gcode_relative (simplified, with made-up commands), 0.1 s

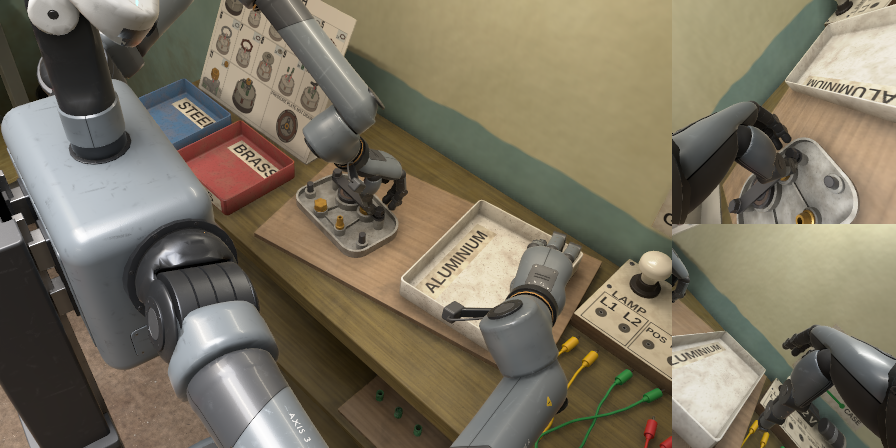R 540 -288 196, 49 19 -85, 73 45 52, 96, tips 17 -13 122, 29 106 123, 6 107 125, -18 107 121. L 519 63 75, 0 2 -100, -100 7 0, 24, tips 17 -27 123, 25 -67 124, 6 -66 124, -13 -40 66. Camera -61 -655 969, 39 58 -72, 84 -54 2

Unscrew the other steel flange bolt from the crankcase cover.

T1 G91 G1 X0.0 Y-0.1 Z0.0
T2 G91 G1 X-0.4 Y-0.2 Z0.0 A-0.1 B0.1 C-6.4 S23.7
